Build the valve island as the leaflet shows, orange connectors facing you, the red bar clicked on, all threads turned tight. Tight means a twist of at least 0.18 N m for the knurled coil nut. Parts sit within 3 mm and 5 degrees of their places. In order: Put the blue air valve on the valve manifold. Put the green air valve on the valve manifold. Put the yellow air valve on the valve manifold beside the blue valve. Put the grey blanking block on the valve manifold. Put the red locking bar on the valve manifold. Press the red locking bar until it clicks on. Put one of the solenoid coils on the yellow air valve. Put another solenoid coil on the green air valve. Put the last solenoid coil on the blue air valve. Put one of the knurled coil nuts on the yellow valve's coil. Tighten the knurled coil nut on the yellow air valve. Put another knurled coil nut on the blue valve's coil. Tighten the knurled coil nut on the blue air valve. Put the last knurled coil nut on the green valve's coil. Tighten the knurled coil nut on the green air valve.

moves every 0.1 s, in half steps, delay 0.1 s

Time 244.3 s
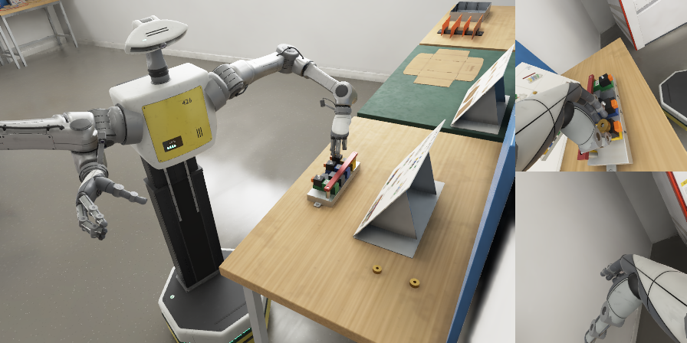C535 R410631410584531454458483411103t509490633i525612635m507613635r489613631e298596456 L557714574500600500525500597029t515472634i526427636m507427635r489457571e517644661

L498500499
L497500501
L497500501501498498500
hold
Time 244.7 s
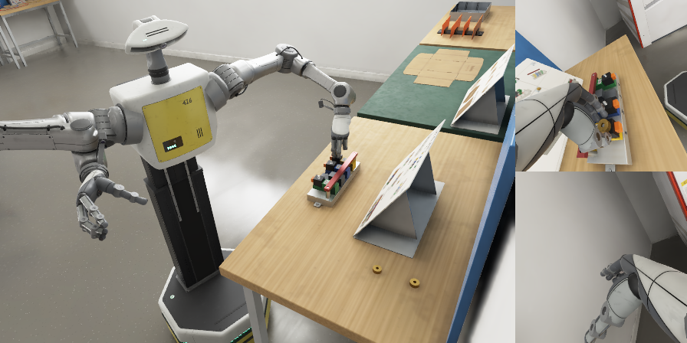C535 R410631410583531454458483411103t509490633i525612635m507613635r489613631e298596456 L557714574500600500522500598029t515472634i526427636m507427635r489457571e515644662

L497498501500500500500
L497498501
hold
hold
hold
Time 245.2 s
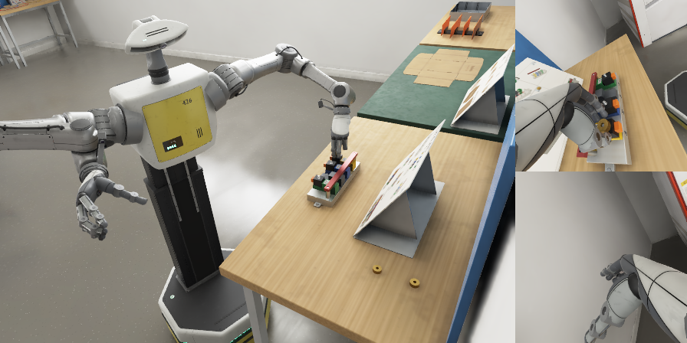C535 R410631410583531454458483411103t509490633i525612635m507613635r489613631e298596456 L557714574500600500521500598029t515472634i526427636m507427635r489457571e515644662

hold
L498498499
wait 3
Lt500497500i500505500m500504500
Lt501494500i500506500m500505500
Lt501491500i499507500m500505500
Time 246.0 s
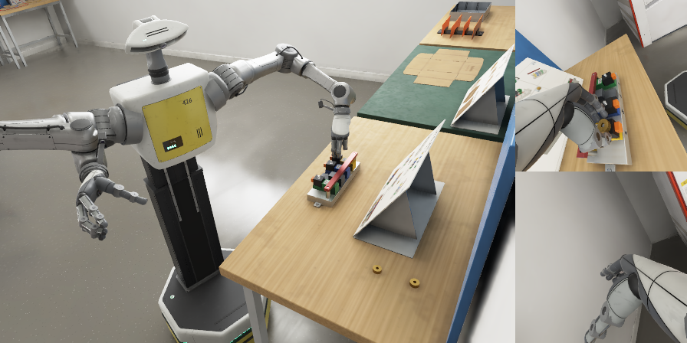C535 R410631410583531454458483411103t509490633i525612635m507613635r489613631e298596456 L557714573500600500521500598027t515471634i526428636m507428635r489457571e515644662

Lt501496500i499506499m500500499
Lt500494498m499505498
Lt502480493i498511496m499511495r500500497
Lt502474490i498513495m499514494
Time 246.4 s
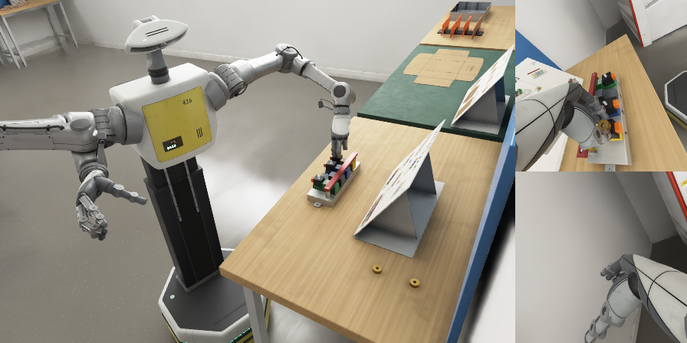C535 R410631410583531454458483411103t509490633i525612635m507613635r489613631e298596456 L557714573500600500521500598019t516468634i526433636m507431635r489457571e515644662

Lt502475491r500500497
Lt502475491i498514495m500513495r500500497
Lt502475491r500500497
Lt502475490r500500497
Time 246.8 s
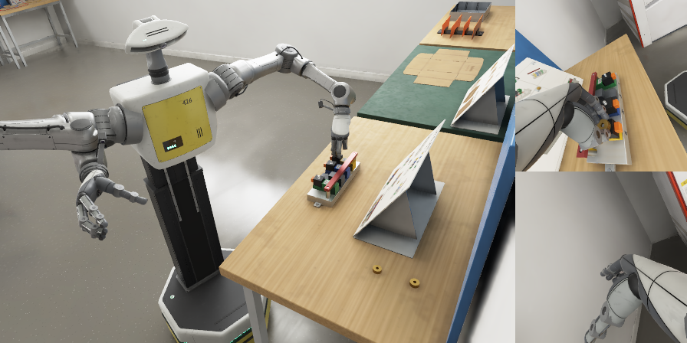C535 R410631410583531454458483411103t509490633i525612635m507613635r489613631e298596456 L557714573500600500521500598017t516466634i527435635m507432635r489457566e515644662

Lt502475491i497513496r500499497
Lt502475491r500499497
L497496501500512500500t502475491r500499497
L499496502500534500500t502475490r500499498
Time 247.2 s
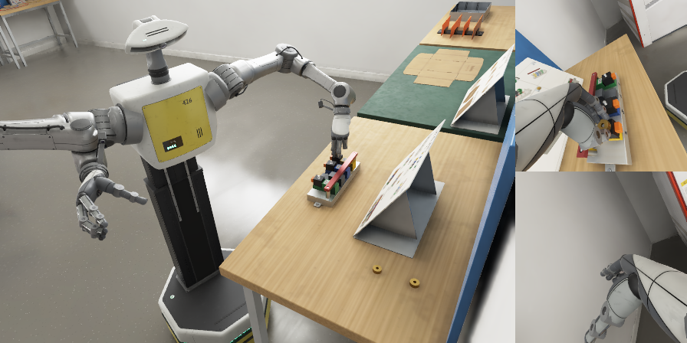C535 R410631410583531454458483411103t509490633i525612635m507613635r489613631e298596456 L557714573500600500522500598017t516466634i527435636m507432635r489456563e515644662

L501496503498540499500t502475490r500499498
L502496501498524499500t502473490i497513495m499515494r500499499
Lt502470488i497515494m499516493r500499499
Lt503467486i496518493m499518492
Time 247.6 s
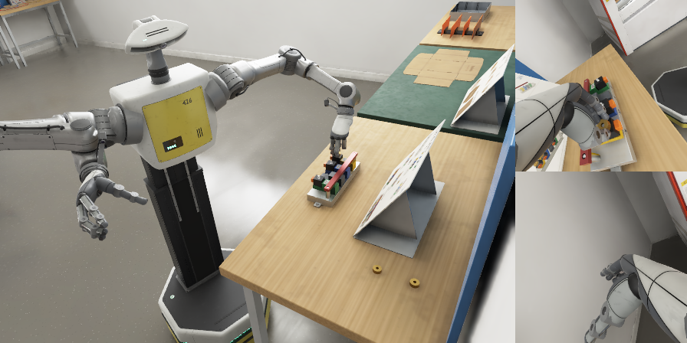C535 R410631410583531454458483411103t509490633i525612635m507613635r489613631e298596456 L557714574500600499541501591017t516466634i526434636m507432635r489454561e519645659

Lt503465484i496518492m499519491
Lt503465484
Lt503465484
L500498500503508499500t503466485
L500498500503522499500t503466485
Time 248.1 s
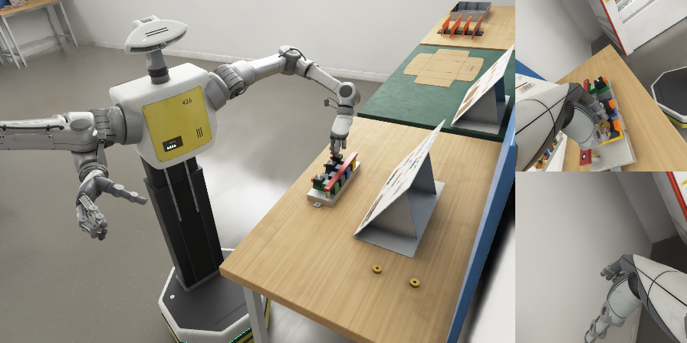C535 R410631410584531454458483411103t509490633i525612635m507613635r489613631e298596456 L557714574500600499541501591016t516465634i525435635m507432635r489454560e519645659

L500498500500526500500t503466485
Lt503465485m499518492
Lt502465484
Lt502465484
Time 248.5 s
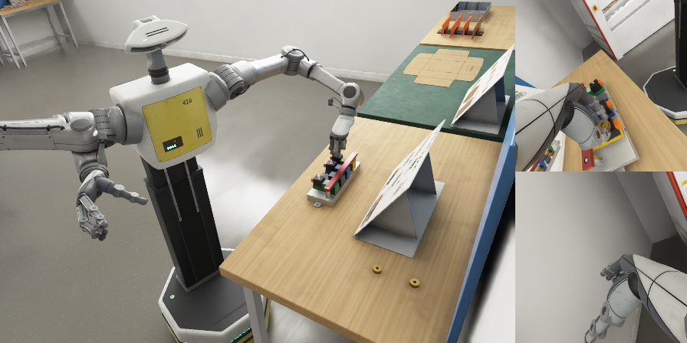C535 R410631409583531454458483411103t509490633i525612635m507613635r489613631e298596456 L557714573500600499552501585016t516466634i525434635m506433635r489454560e521645657

Lt502466484
Lt502466484
Lt502466484
Lt500482494i499510497m501509497
Lt500500501i500501500m500501500
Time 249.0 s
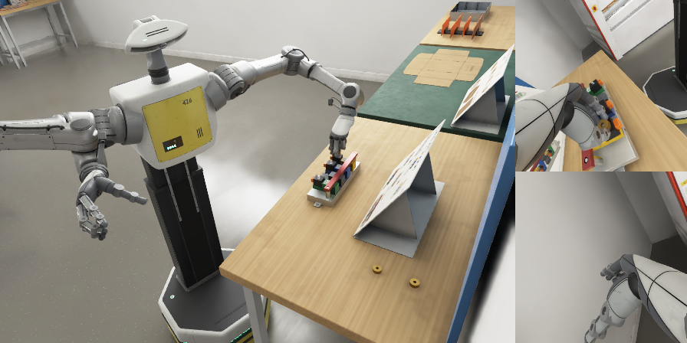C535 R410631410583531454458483411103t509490633i525612635m507613635r489613631e298596456 L557714574500600500552500585016t516465633i525434635m505433635r489454560e522645657

Lt500501500i500499500m500499500
hold
Lt500500499i499499499m500499499
Lm500499500
Lt499504500i500496500m500495500r500500501
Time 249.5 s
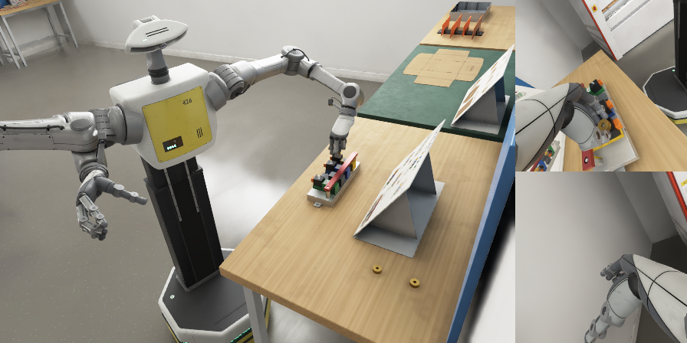C535 R410631410583531454458483411103t509490633i525612635m507613635r489613631e298596456 L557714574500600500552500585022t516468634i525431635m505431635r489454560e522645657

Lt499506500i500494500m500493500r500502505
Lt499504500i501495500m501496500r500501506
Li501498500r500501506
Lm501501500r500501506
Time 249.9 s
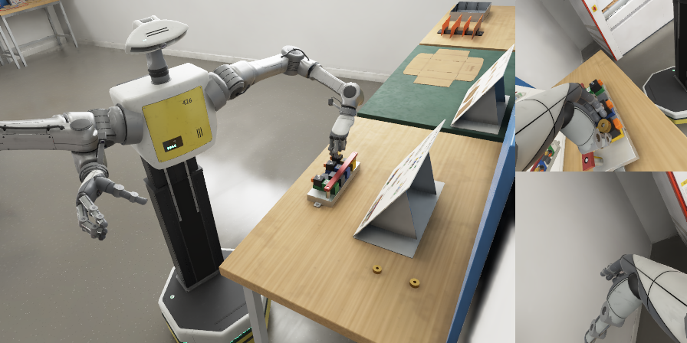C535 R410631410583531454458483411103t509490633i525612635m507613635r489613631e298596456 L557714574500600500552500585032t515473634i525425635m506425635r489455565e522645657

hold
Lr500501503
hold
hold
L497478501e497498503
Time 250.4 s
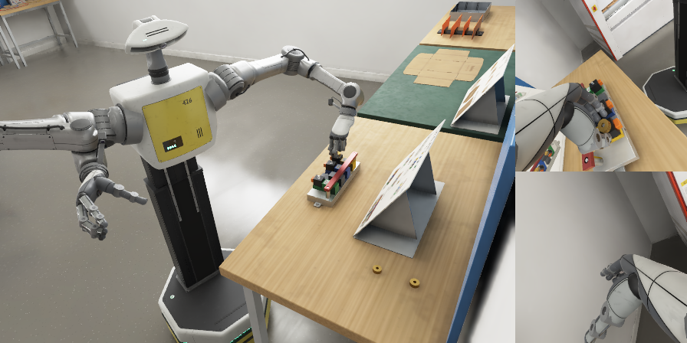C535 R410631410583531454458483411103t509490633i525612635m507613635r489613631e298596456 L557714574500600500552500585032t515473634i526425635m507426635r489457571e522645657

L498458499500502500500t500503500i500497500m500497500
L495444496500508500500t499504500i500496500m500496500
L493444489500518500500m500496500
L488462479500528500500
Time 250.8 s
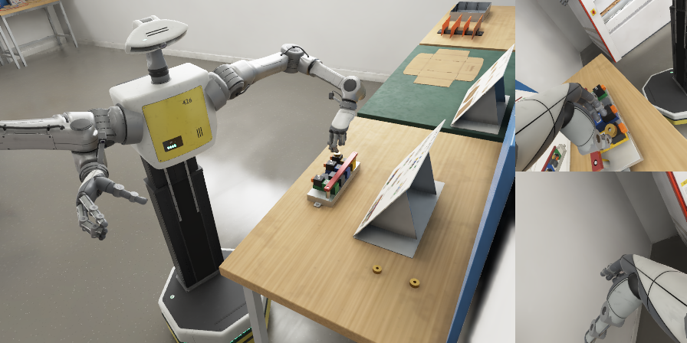C535 R410631410583531454458483411103t509490633i525612635m507613635r489613631e298596456 L557706573500600499555500583038t514476634i526422635m507423635r489457571e522643657

L484486467500534500500
L479498457500538500500
L476498452500538500500
L473496449500538500500
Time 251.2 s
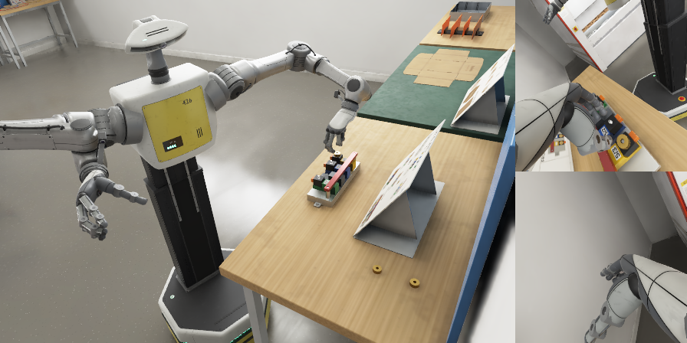C535 R410631410583531454458483411103t509490633i525612635m507613635r489613631e298596456 L553703564500600500577500564040t514477634i526421635m507421635r489457571e531638648

L473496444500538500500
L472496440500538500500
L475498438498538499500
L475500437498538499500
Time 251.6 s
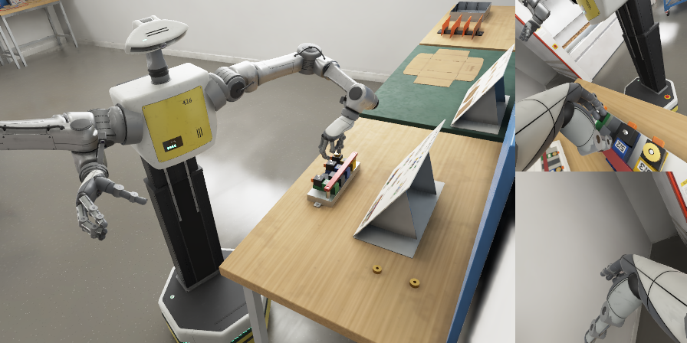C535 R410631410583531454458483411103t509490633i525612635m507613635r489613631e298596456 L549703554500600500590500544040t514477634i526421635m507421635r489457571e538639638

L476498435500538500500
L476498435500538500500
L479498433500538500500
L479498433498538499500
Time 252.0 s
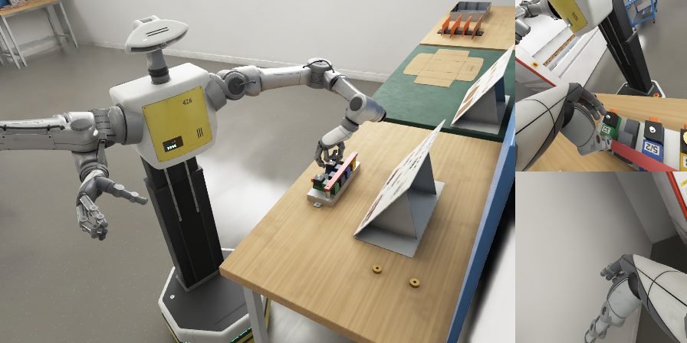C535 R410631410583531454458483411103t509490633i525612635m507613635r489613631e298596456 L544703540500600500598500518040t514477634i526421635m507421635r489457571e546649623

L479498433498538499500
L482500437500538500500
L484500437500538500500e520510405
L484500435500536500500e520488405
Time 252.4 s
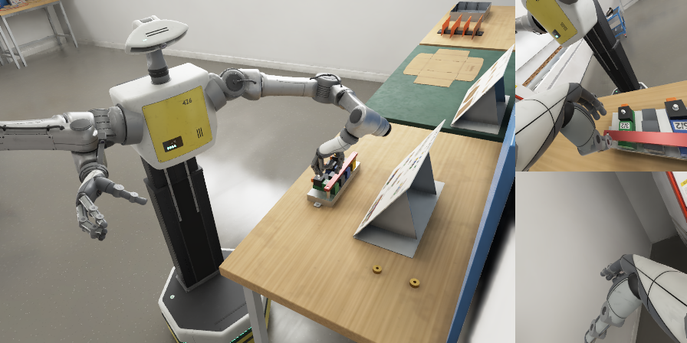C535 R410631410583531454458483411103t509490633i525612635m507613635r489613631e297596456 L541703526500600500599500490040t514477634i526421635m507421635r489457571e551658604

L486498436500536500500e517478407
L487498439498538499500e513474407
L489500439498538499500e508472408
L489500439499538497500e505468406
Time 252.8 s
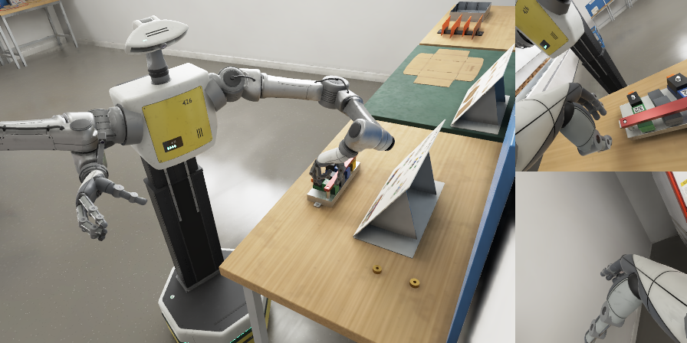C535 R410631409583531454458483411103t509490633i525612635m507613635r489613631e297596456 L538704513499600500593501463040t514477634i526421635m507421635r489457571e554654585

L491500440501538498500e500468409
L495500441498538499500e495470410
L497500442498538499500e490472412
L496500444498538499500e486474413
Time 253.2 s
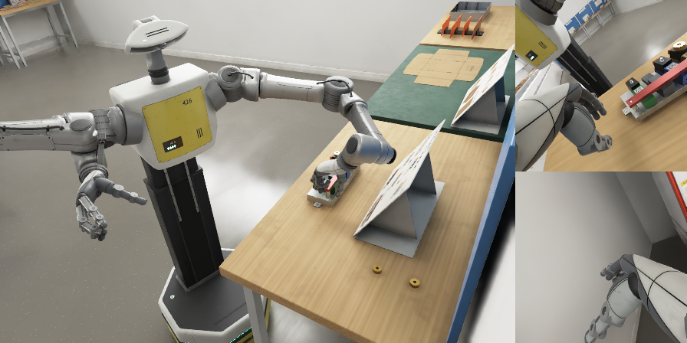C535 R410631409583531454458483411103t509490633i525612635m507613635r489613631e297596456 L537704498499600500577501436040t514477634i526421635m507421635r489457571e554646561

L496500444501538498500e480474411
L500500445501538498500e476476416
L502500446498538499500e474472421
L503502448498538499500e472470423
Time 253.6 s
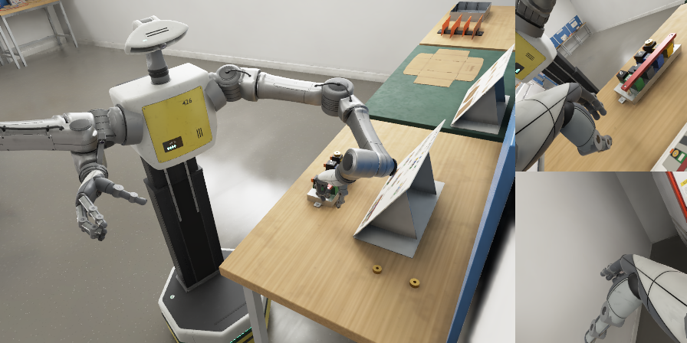C535 R410631409583531454458483411103t509490633i525612635m507613635r489613631e297596456 L537705488499600501560501420040t514477634i526421635m507421635r489457571e551642548

L505502449499538497500e467470423
L506502451499538497500e465472424
L508502452499538497500e462474432
L510504453498538499500e460480431
